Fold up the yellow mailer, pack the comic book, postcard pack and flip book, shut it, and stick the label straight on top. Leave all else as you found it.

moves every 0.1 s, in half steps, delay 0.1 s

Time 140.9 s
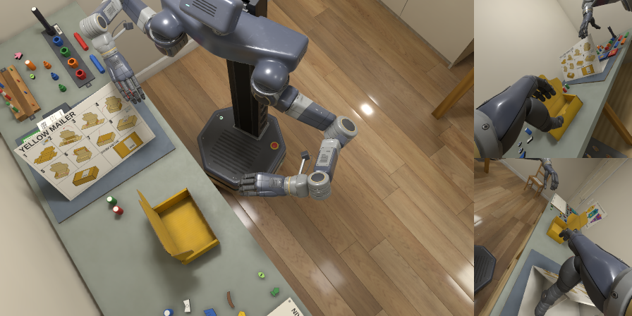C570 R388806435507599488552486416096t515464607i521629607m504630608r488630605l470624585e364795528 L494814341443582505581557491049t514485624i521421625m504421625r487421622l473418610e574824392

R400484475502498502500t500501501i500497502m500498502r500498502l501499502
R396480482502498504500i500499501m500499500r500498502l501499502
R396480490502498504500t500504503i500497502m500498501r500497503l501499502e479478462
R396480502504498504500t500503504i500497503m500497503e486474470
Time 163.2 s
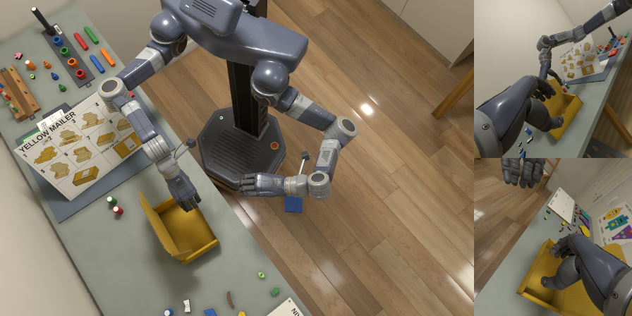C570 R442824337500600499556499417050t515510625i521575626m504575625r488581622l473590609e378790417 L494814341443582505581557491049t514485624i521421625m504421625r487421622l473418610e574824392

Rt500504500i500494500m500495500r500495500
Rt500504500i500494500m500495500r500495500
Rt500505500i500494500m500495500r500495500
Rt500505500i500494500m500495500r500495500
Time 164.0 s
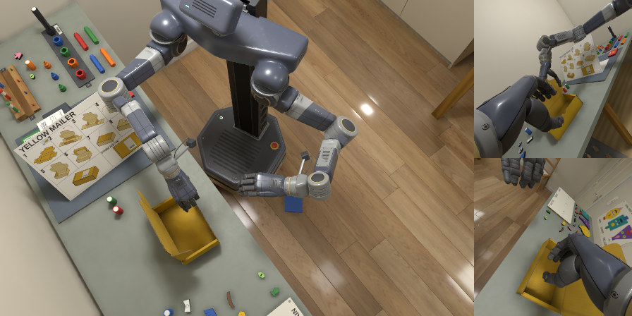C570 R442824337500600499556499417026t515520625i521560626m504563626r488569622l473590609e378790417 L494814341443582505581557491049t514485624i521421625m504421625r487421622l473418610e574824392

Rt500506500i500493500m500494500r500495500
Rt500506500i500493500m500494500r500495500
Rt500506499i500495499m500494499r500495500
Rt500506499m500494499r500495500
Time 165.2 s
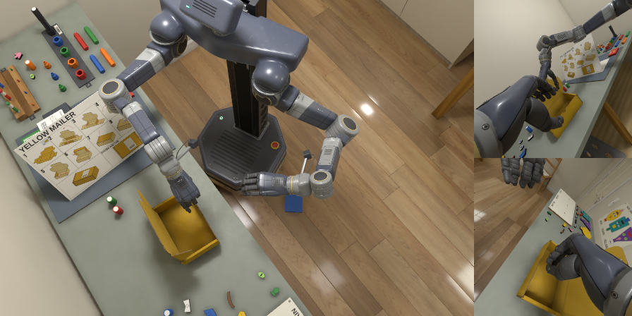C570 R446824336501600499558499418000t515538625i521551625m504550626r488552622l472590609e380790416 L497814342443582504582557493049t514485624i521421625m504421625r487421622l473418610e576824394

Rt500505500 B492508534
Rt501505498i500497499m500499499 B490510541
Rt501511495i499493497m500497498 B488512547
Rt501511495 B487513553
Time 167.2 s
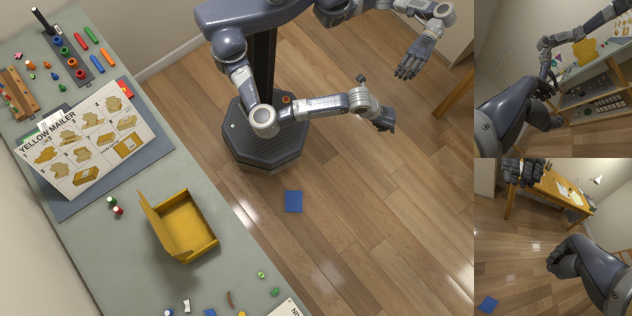C570 R610824404501600500600499506000t515541624i521551625m504549625r488551622l472590609e505790389 L632814451467582453548557566049t514485624i521421625m504421625r487421622l473418610e629824542

B485515562
B487514556
B488512550
B490510543
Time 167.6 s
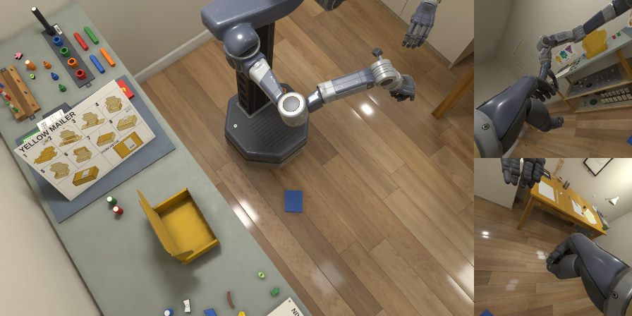C570 R628824433501600500597499524000t515541624i521551625m504549625r488551622l472590609e529790398 L642814483476582448536558574049t514485624i521421625m504421625r487421622l473418610e622824572

B492509536
B494507529
B495505522
B496503514
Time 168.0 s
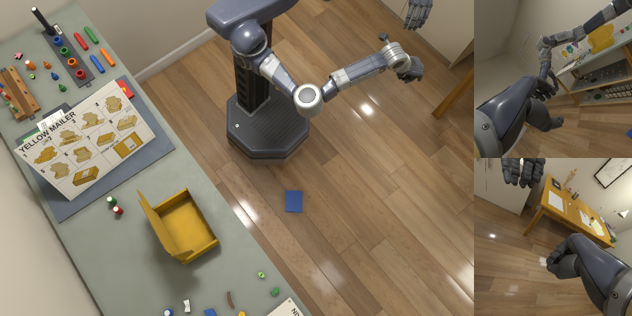C570 R636824450501600500594499534000t515541624i521551625m504549625r488551622l472590609e542790406 L644814501481582446528557577049t514485624i521421625m504421625r487421622l473418610e615824590

B498502506
hold
hold
hold
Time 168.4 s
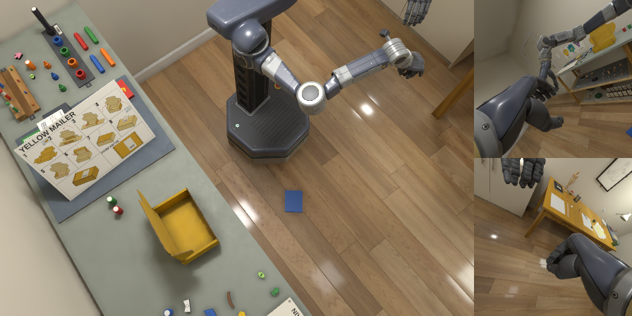C570 R637824453501600500593499536000t515541624i521551625m504549625r488551622l472590609e545790408 L644814504482582445526557578049t514485624i521421625m504421625r487421622l473418610e612824594

hold
hold
hold
R496504500 L496504500
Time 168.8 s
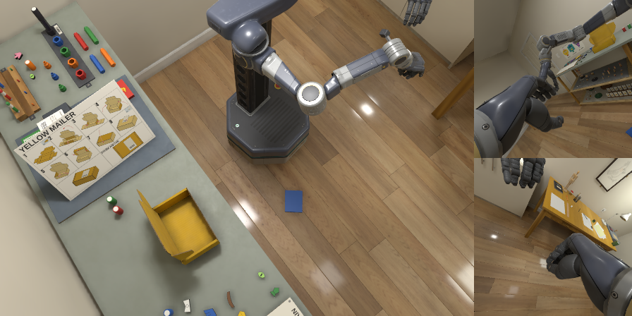C570 R637824453501600500593499536000t515541624i521551625m504549625r488551622l472590609e545790408 L644814504482582445526557578049t514485624i521421625m504421625r487421622l473418610e612824593

R496510498e502512502 L496510498e502512498
R498518498e502520502 L496516498e504518498
R498522500e502526502 L498522500e504524498
R496528500e502532502 L498528500e502530498
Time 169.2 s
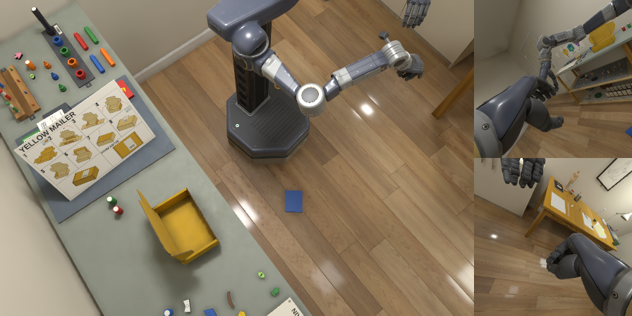C570 R637827452501600500593499536000t515541624i521551625m504549625r488551622l472590609e544793408 L644817504482582446526557578049t514485624i521421625m504421625r487421622l473418610e612827593

R496534500e502538502 L496534500e502536498
R496540500e502542502 L496540500e502540498
R498546500e502546500 L498546500e500544498
R498546500e502544500 L498546500e500544498
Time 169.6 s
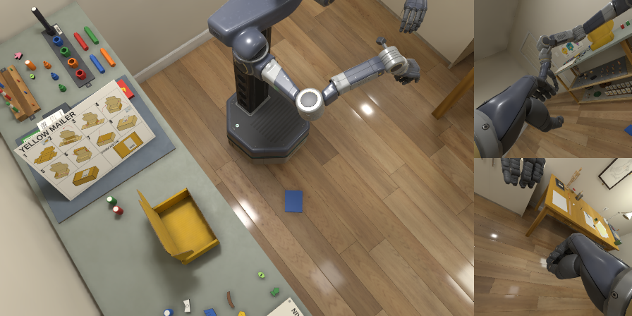C570 R637836453501600500593499536000t515541624i521551625m504549625r488551622l472590609e545801408 L644826504482582445527557578049t514485624i521421625m504421625r487421622l473418610e612834593

R496542500i500498500e502542500 L496542500e500542498
R496536500e502538502 L496536500e502538498
R496534500e502538502 L496534500e504536500
R498538500i500497499e502542502 L496538500e504540500
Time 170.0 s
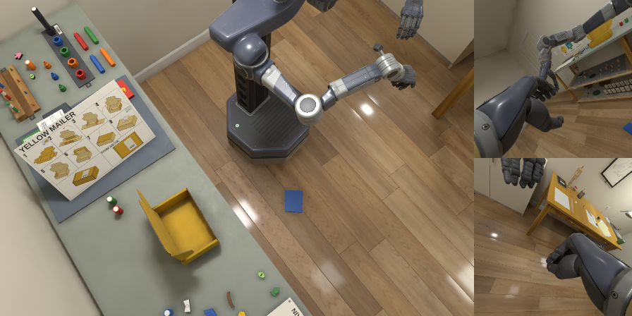C570 R637845452501600500593499536000t515541624i521551626m504549625r488551622l472590609e544810408 L644835504482582445526557577049t514485624i521421625m504421625r487421622l473418610e612844593

R498544500e502546502 L498544500e502544498
R498540500e502544502 L498540500e502542498
R496538500e502542500 L498540500e502540498
R496538500e500540500 L496536500e502538498
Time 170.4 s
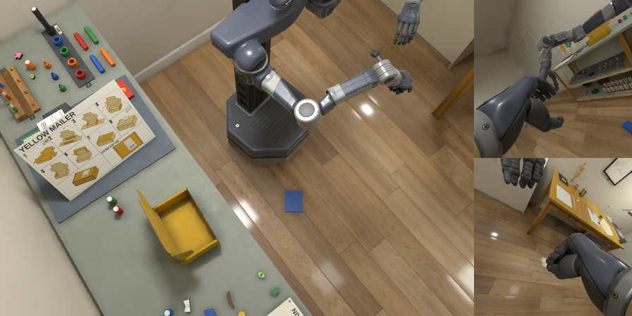C570 R637854453501600500593499536000t515541624i521551626m504549625r488551622l472590609e545819408 L645844504482582445526557578049t514485624i521421625m504421625r487421622l473418610e612853593

R496538500e502538502 L496536500e502538498
R498536500e502538502 L496536500e502538500
R498538500e502542502 L498540500e502540500
R498540500e502544502 L498540500e502540498
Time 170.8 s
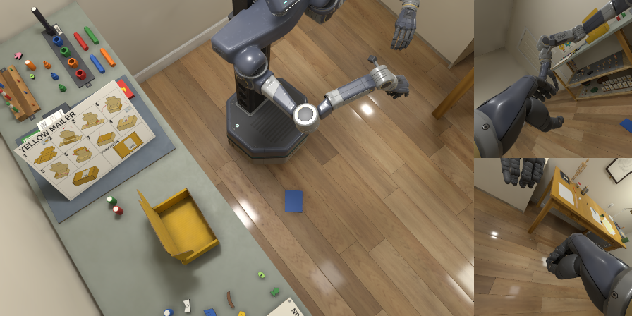C570 R637863453501600500593499536000t515541624i521551626m504549625r488551622l472590609e544827408 L644853504482582445526557578049t514485624i521421625m504421625r487421622l473418610e612862593

R496538500e502542500 L498538500e502540498
R496536500e500540500 L496536500e502538498
R496538498e500538500 L496538500e502538498
R498534500e502536502 L498534500e502536500
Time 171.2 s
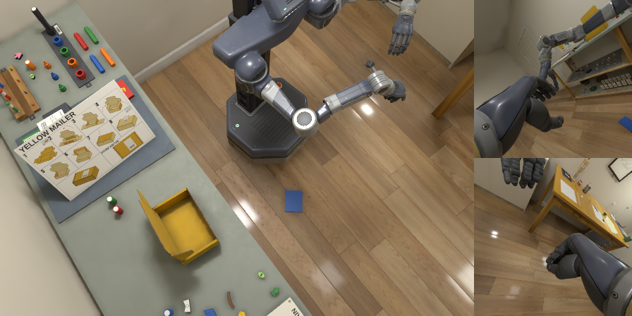C570 R637872453501600500593499536000t515541624i521551626m504549625r488551622l472590609e544836408 L644862504482582446526557578049t514485624i521421625m504421625r487421622l473418610e612870593

R498538500e502540502 L498538500e502540498
R498540500e502542502 L498538500e502540498
R498540500e502542502 L496538498e502540498
R498536500e502540502 L496538498e502538500
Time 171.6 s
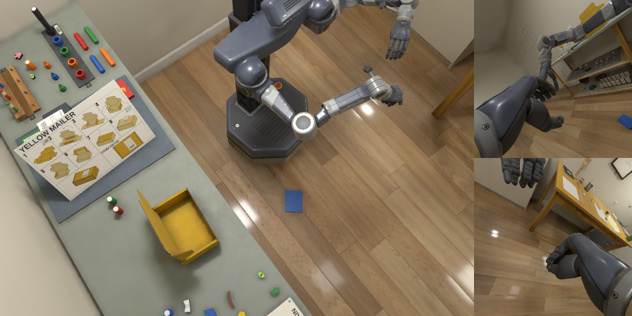C570 R637881452501600500593499536000t515541624i521551626m504549625r488551622l472590609e544845408 L644870504482582445526557578049t514485624i521421625m504421625r487421622l473418610e612879593

R496536500e502540502 L498538500e502538500
R496540500e500542500 L498538502e502540498
R498540500e502542500 L498538500e502540498
R498538500e502540502 L496538500e502540498
